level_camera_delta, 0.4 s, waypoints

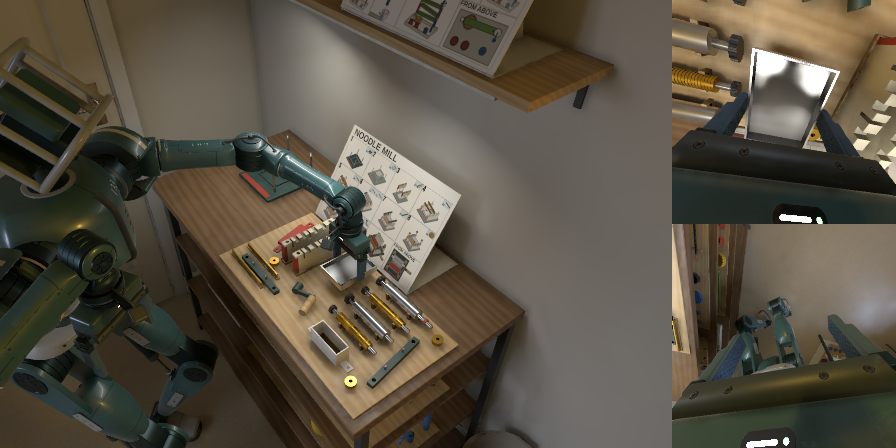R -362 740 549, -1 100 0, -39 0 -92, 110. L 30 988 978, 0 100 -1, -60 1 80, 89. Base. Camera 1854, 0 65 76, 100 0 0

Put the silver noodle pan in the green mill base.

R500500500 L481437543500468500490 B500500500
